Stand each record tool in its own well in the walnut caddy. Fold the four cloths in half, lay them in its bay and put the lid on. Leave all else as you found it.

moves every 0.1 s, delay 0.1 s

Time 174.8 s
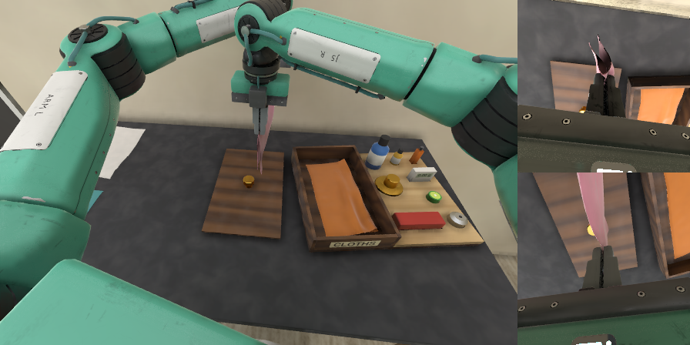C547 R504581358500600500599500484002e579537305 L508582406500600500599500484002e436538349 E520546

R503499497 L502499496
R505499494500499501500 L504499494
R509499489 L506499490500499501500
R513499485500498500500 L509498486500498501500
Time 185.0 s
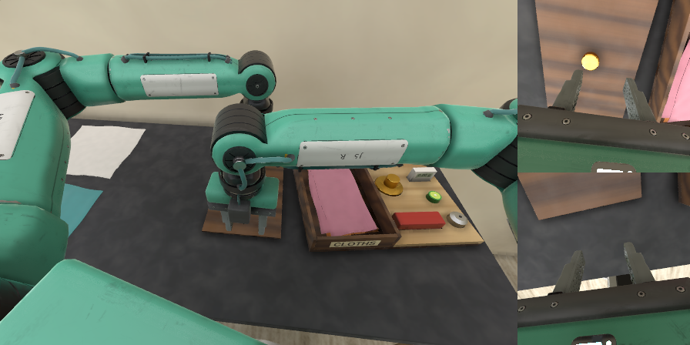C547 R496601307500600500599500487052e589547304 L499602356500600500599500487054e409546344 E520546

hold
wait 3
R502500498 L502499498
hold
hold
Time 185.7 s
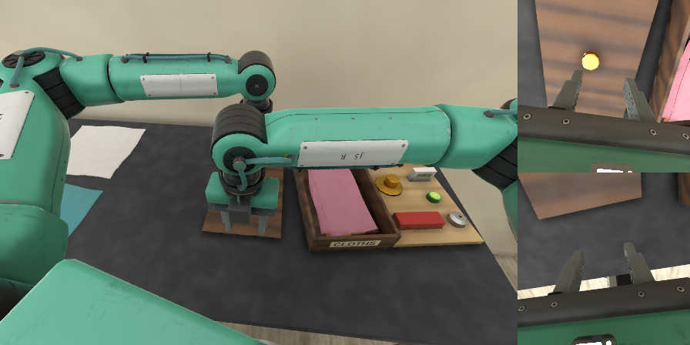C547 R497602307500600500599500487052e589547304 L500602355500600500599500487054e408546344 E520546

hold
hold
B499502500
B497506500
B495513500
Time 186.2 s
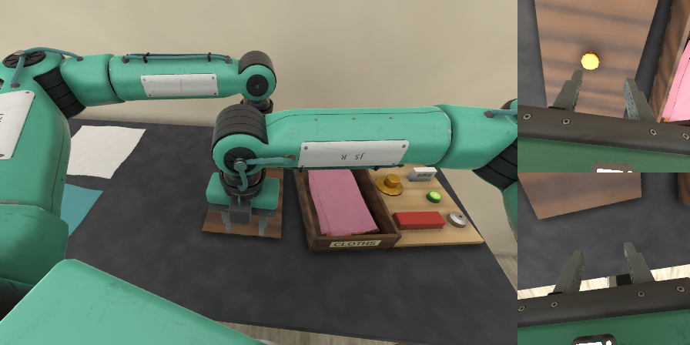C547 R496602307500600500599500487052e589547304 L500602355500600500599500487054e408546344 E520546

B492521500
B489529499
B486536499
B483542500
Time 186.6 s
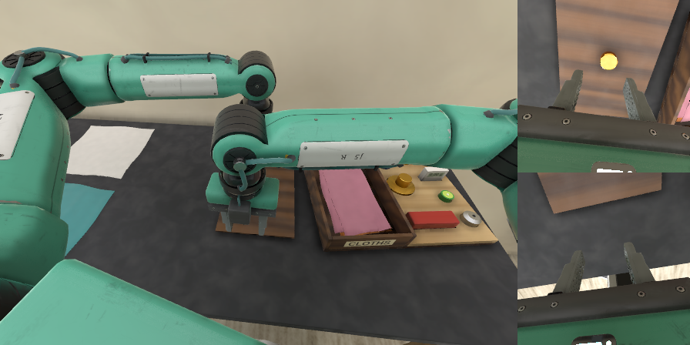C547 R496602307500600500599500487052e590547304 L499602355500600500599500487054e410546344 E520546

B481548500
B479553499
B477557499
B476561500
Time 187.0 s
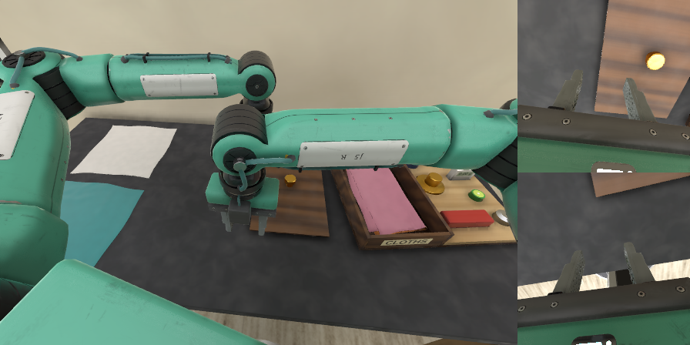C547 R496602307500600500599500487052e591547305 L499602355500600500599500487054e411546344 E520546

B475564500
B474567499
B473569499
B472569500
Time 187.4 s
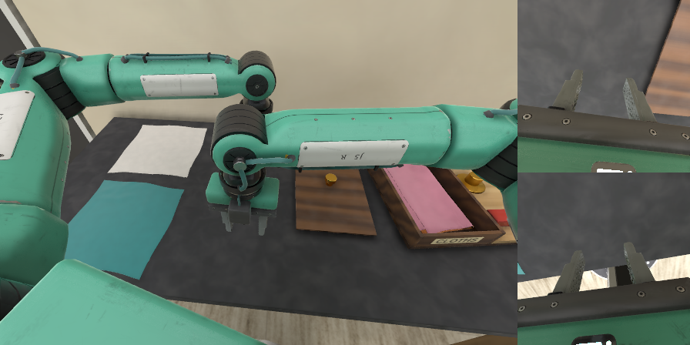C547 R496602307500600500599500487052e592547304 L500602355500600500599500487054e412546344 E520546

B472570500
B473568499
B474567499
B475564500
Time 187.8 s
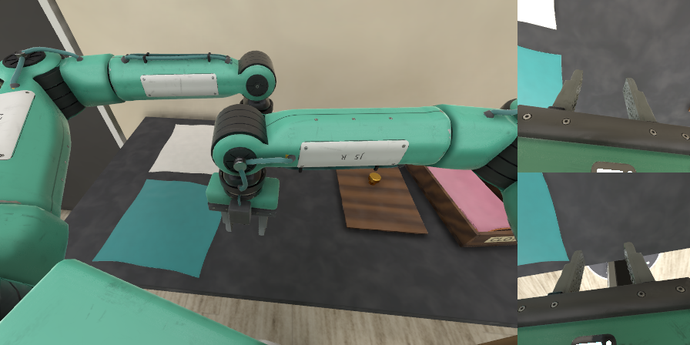C547 R497602307500600500599500487052e593547305 L500602355500600500599500487054e413546344 E520546

B476561500
B477556499
B479552499
B481547500
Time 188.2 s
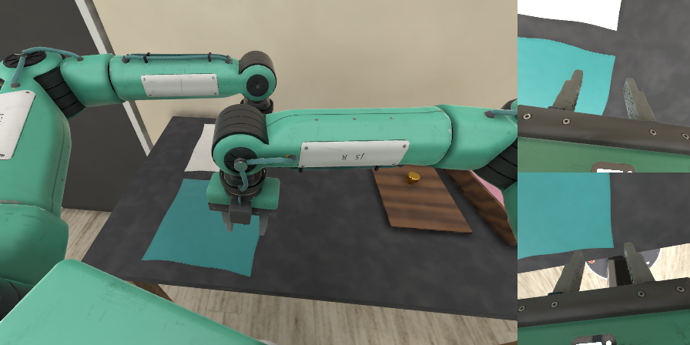C547 R497602307500600500599500487052e592547304 L500602355500600500599500487054e412546344 E520546

B484541500
B486535500
R502499499 L502499499 B489528500
B492521500
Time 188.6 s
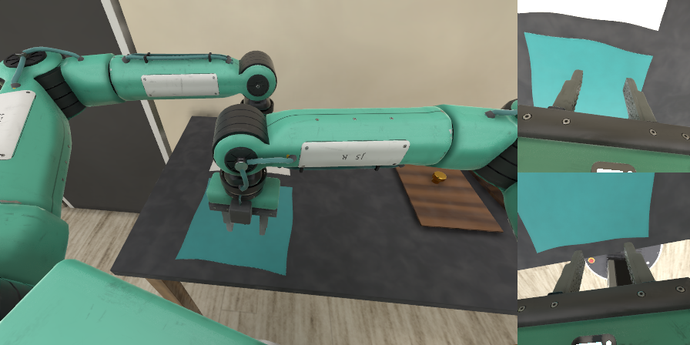C547 R497602307500600500599500487052e591547304 L500602355500600500599500487054e411546344 E520546

B495513500
B498506500
hold
hold
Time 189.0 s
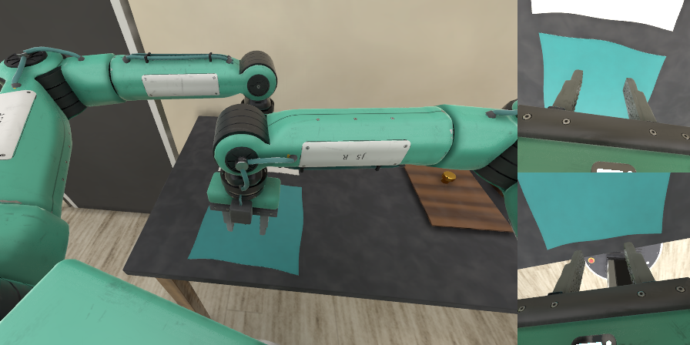C547 R497602307500600500599500487052e590547304 L500602356500600500599500487054e410546344 E520546

hold
hold
R499503499 L500502499
R500507499 L500507499
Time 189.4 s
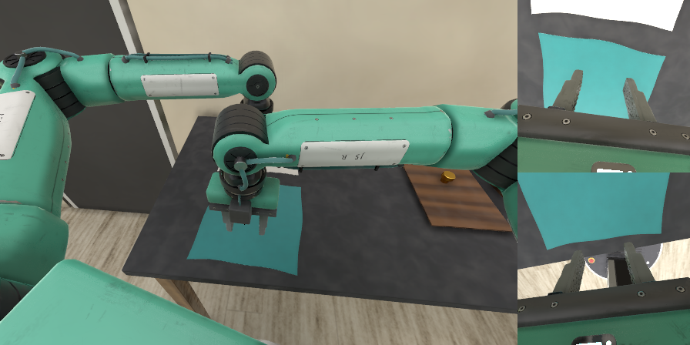C547 R497602307500600500599500487052e589547304 L500602355500600500599500487054e409546344 E520546

R500515499 L500515498
R499521498500501500500 L500521498
R499526498 L500525498500501500500
R498527498 L500526499
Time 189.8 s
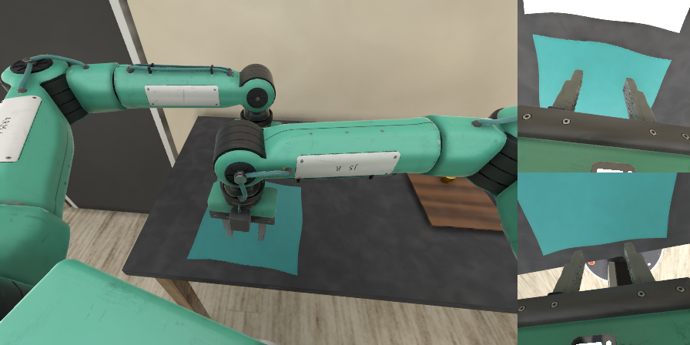C547 R496609307500600500599500487052e588550305 L500609355500600500599500486054e409549344 E520546

R499526499 L500526499
R499523499 L500523498
R499521499501501500500 L500520498e502508501
R499519498 L500517499e502506501
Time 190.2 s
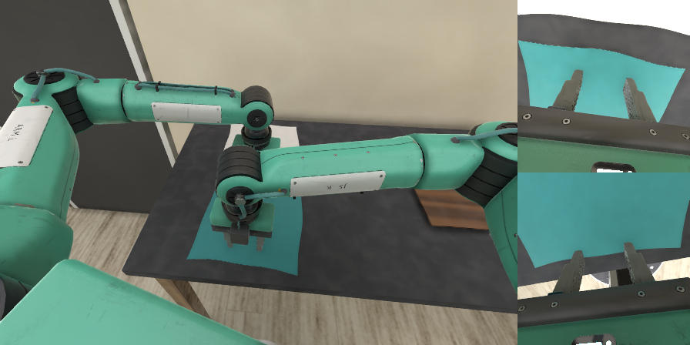C547 R496620306500600500599500486052e587557305 L499620355500600500599500486054e409555344 E520546

R499516498 L500515499
R500513499 L500513498
R500510499 L500510498501501500500
R500508499500501501500 L500507499
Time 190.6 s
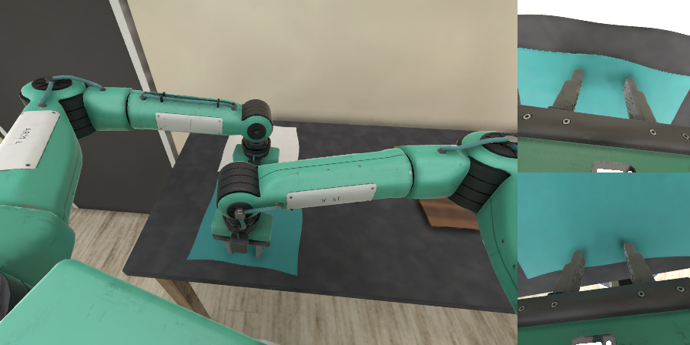C547 R495627306501600500599499486052e586561305 L499627355500600500599500486054e409558344 E520546

R500505499 L500504499
R500503499500500500500 L500503499
hold
L500500499500500500497
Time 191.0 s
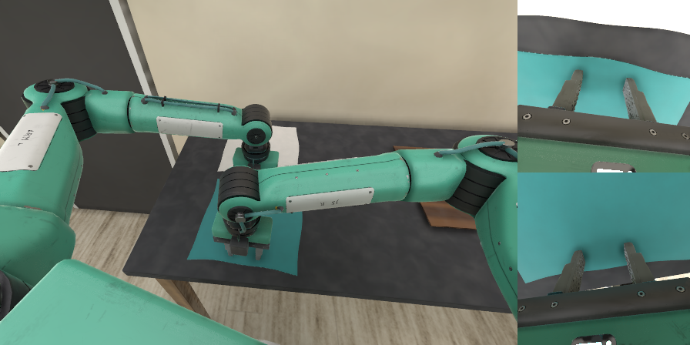C547 R495629306500600500599500485052e586562305 L499629355500600501599500485054e409559345 E520546

L501500499500500500496
hold
hold
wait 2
R500501499500500501492 L501500499500500500495
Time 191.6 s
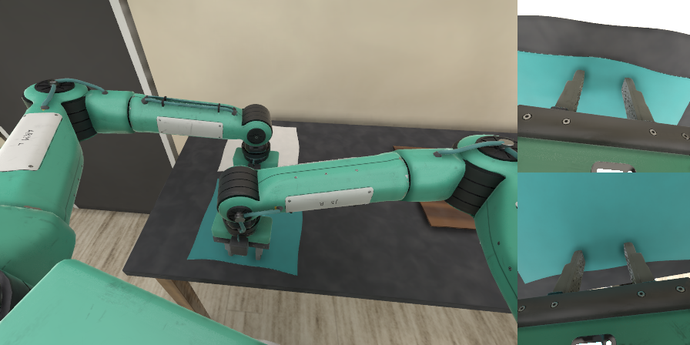C547 R495629306501600500599499485052e586562306 L499629355500600501599500485050e409559345 E520546

hold
hold
hold
R500501499500500500494 L500500499500500499493
